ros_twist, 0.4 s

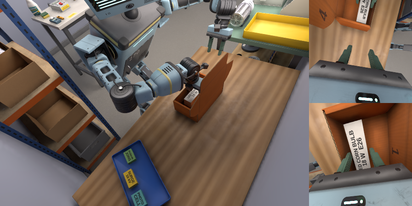R 520 -43 54, 1 21 -98, 100 -7 0, 54. L 519 158 167, -1 -36 -93, -100 6 -1, 50. Base. Camera 828 -565 776, -50 38 -78, 77 60 -20

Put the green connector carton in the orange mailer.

right_twist: {linear: {x: -0.009, y: -0.121, z: 0.157}, angular: {x: 0.00, y: 0.00, z: -0.30}}
right_gripper: {position: 0.051}
left_twist: {linear: {x: 0.000, y: 0.000, z: 0.000}, angular: {x: 0.00, y: 0.00, z: 0.00}}
left_gripper: {position: 0.050}
cmd_vel: {linear: {x: 0.000, y: 0.000}, angular: {z: 0.000}}
